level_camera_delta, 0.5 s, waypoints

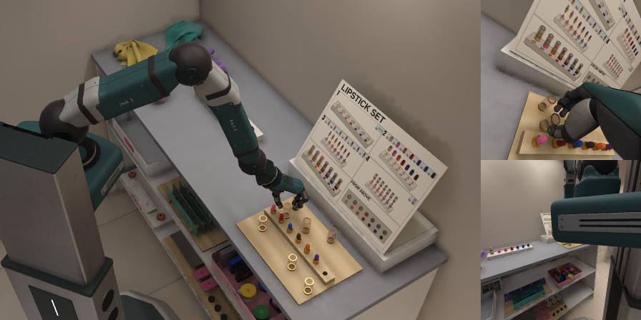R 159 1337 1144, 0 100 0, 99 0 11, 26, tips 15 26 124, 24 67 125, 6 67 125. Base. Camera 1401, 1 71 70, 100 -1 0

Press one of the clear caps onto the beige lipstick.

R500506500500500500498t500502500i500498500m500497500 B500500500
